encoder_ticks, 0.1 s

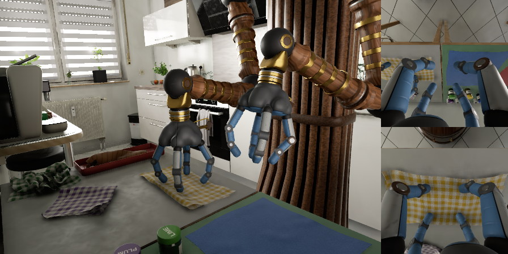R joints -71 24 61 91 -21 -102 -37, 596 18 779, 0 0 -100, 71 70 0, 100, tips 0 -60 179, 60 0 179, 0 60 179, -60 0 178. L joints -63 -17 48 134 7 -104 -24, 505 216 879, 31 0 -95, -67 71 -22, 69, tips 0 44 179, 45 0 179, 0 -44 179, -45 0 178. Torso joints 433. Base. Camera 1007 630 1100, -58 -79 -22, -80 60 -5
1237,2324,2737,3088,1806,886,1630,100,0,-60,179,60,0,179,0,60,179,-60,0,178,1330,1850,2597,3567,2127,867,1773,69,0,44,179,45,0,179,0,-44,179,-45,0,178,433,0,0,2048

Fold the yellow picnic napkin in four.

1230,2318,2739,3092,1810,887,1634,100,0,-60,179,60,-1,179,0,60,179,-60,0,178,1330,1850,2597,3567,2127,866,1773,69,0,45,179,45,0,179,0,-44,179,-45,0,178,433,0,0,2048
